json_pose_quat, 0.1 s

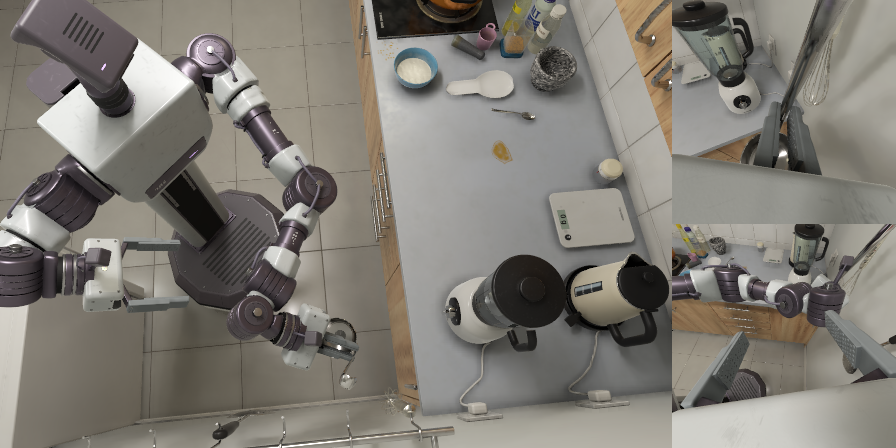R 375 -164 1356, 56 64 -53, 82 -50 26, 104. L 701 -60 1196, 84 36 -41, 27 -92 -28, 11. Camera 684 -117 2120, -19 24 -95, 77 64 1
{"right": {"position": [0.375, -0.164, 1.356], "rotation": [0.129, -0.730, -0.481, -0.469], "gripper": 0.104}, "left": {"position": [0.701, -0.060, 1.196], "rotation": [0.191, -0.839, -0.043, -0.508], "gripper": 0.011}}

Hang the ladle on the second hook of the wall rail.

{"right": {"rotation": [0.128, -0.729, -0.481, -0.469]}, "left": {"position": [0.712, -0.077, 1.195], "rotation": [0.189, -0.841, -0.043, -0.505], "gripper": 0.000}}
